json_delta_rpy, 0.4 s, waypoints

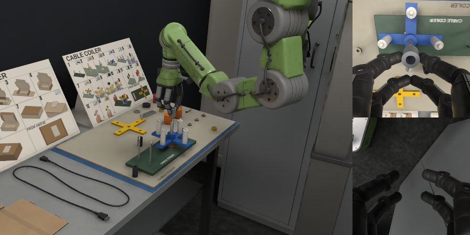R 115 -614 161, 0 0 -100, 50 -87 0, 30, tips 18 -23 146, 18 23 146, -18 22 146, -18 -23 146. L 436 16 165, 0 0 -100, 15 99 0, 18, tips 18 16 147, 18 -18 147, -18 -6 144, -18 5 143. Base. Camera -95 1259 737, 34 -85 -41, -91 -40 7

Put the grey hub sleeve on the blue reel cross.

{"right": {"position": {"x": -0.4, "y": 0.1, "z": 0.1}, "thumb": {"thumb_x": 0.0, "thumb_y": 0.3, "thumb_z": 0.0}, "index": {"index_x": 0.0, "index_y": 0.0, "index_z": -0.1}, "middle": {"middle_x": 0.0, "middle_y": -0.1, "middle_z": -0.3}, "ring": {"ring_x": 0.0, "ring_y": 0.6, "ring_z": 0.1}}, "left": {"position": {"x": -1.4, "y": -0.3, "z": -10.7}, "rotation": {"roll": 0.1, "pitch": 0.2, "yaw": 0.0}, "grip": 0.02, "thumb": {"thumb_x": 0.1, "thumb_y": -15.2, "thumb_z": -5.8}, "index": {"index_x": 0.0, "index_y": 22.0, "index_z": -8.8}, "middle": {"middle_x": 0.0, "middle_y": 9.3, "middle_z": -4.4}, "ring": {"ring_x": 0.0, "ring_y": -9.4, "ring_z": -4.6}}, "base": {"forward": -0.1, "left": 0.0, "turn_left": 0.0}}
